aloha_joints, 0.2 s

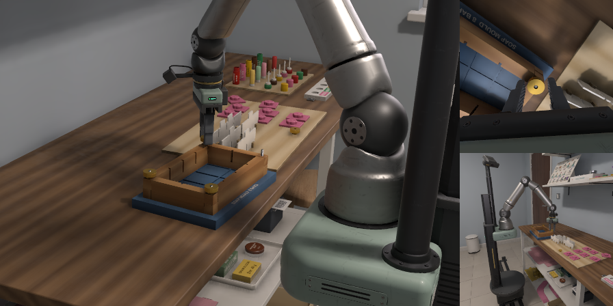R joints 24 31 -7 109 5 40 -70, 463 -243 84, 0 0 -100, 58 -81 0, 36. Torso joints 502. Base. Camera -169 1185 639, 35 -87 -36, -92 -38 4
[0.426, 0.544, -0.118, 1.904, 0.090, 0.701, -1.218, 0.32, 0.502, 0.000, 0.000, 0.000]

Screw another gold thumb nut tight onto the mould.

[0.491, 0.539, -0.037, 1.908, 0.025, 0.696, -1.477, 0.32, 0.502, 0.000, 0.000, 0.000]
